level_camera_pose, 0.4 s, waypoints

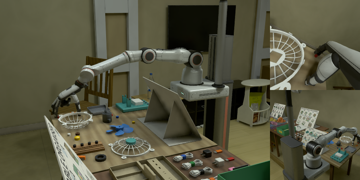R -439 608 1710, -3 100 0, -98 -3 -18, 123, tips 21 -4 177, 33 139 179, 9 142 178, -14 57 94, -30 56 85. Base. Camera 631, 0 26 97, 100 1 0
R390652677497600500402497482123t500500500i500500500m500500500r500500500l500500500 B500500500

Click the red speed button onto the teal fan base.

R393652678497600500402497482089t500519500i500483500m500480500
